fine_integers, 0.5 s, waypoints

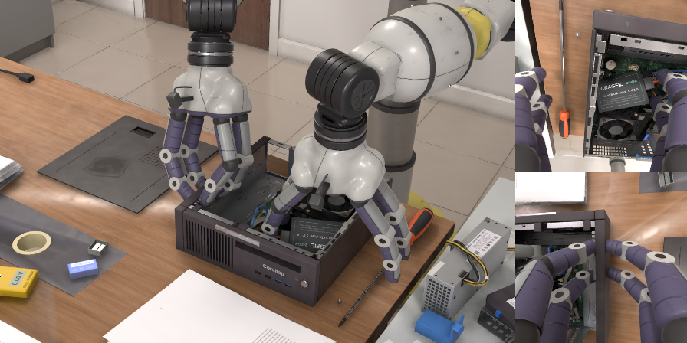R 1000 122 81, 30 21 -93, 11 -98 -19, 11, tips 29 -18 233, 29 18 233, -29 21 233, -29 -6 232. L 947 376 54, -12 -2 -99, 22 -98 0, 202, tips 29 116 235, 29 -115 234, -29 -116 235, -29 116 235. Camera 1924 924 930, -67 -50 -55, -61 79 2
99964,12213,8133,-28956,-1148,-4673,1058,2936,-1783,23321,2948,1835,23301,-2948,2149,23300,-2948,-582,23168,94723,37632,5431,31089,3388,-1873,20170,2922,11593,23472,2948,-11522,23444,-2948,-11561,23485,-2948,11560,23462

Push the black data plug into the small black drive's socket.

99983,12284,8341,-28773,-1102,-4719,0,2952,1407,21546,2948,-2085,21301,-2948,-1701,21394,-2948,2218,21746,95637,38084,5431,31336,2062,-1448,20170,3019,11504,23470,2948,-11512,23452,-2948,-11568,23518,-2948,11502,23452
